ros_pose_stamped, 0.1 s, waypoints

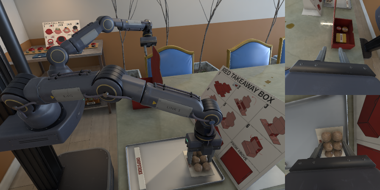R 665 -391 22, 0 0 -100, 100 -8 0, 65. L 609 323 212, -3 -72 -69, -100 2 2, 40. Base. Camera 421 -770 571, 9 85 -52, 99 -14 -5
right_pose: {position: {x: 0.6652, y: -0.3907, z: 0.0217}, orientation: {x: -0.735, y: -0.678, z: -0.001, w: 0.000}}
right_gripper: {position: 0.0647}
left_pose: {position: {x: 0.6093, y: 0.3225, z: 0.2117}, orientation: {x: 0.645, y: -0.656, z: 0.269, w: 0.286}}
left_gripper: {position: 0.0404}
base: {forward: 0.0000, left: 0.0000, turn_left: 0.000}

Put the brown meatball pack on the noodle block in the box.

right_pose: {position: {x: 0.6654, y: -0.3907, z: 0.0215}, orientation: {x: -0.736, y: -0.677, z: -0.002, w: 0.002}}
right_gripper: {position: 0.0618}
left_pose: {position: {x: 0.6092, y: 0.3222, z: 0.2117}, orientation: {x: 0.645, y: -0.654, z: 0.272, w: 0.286}}
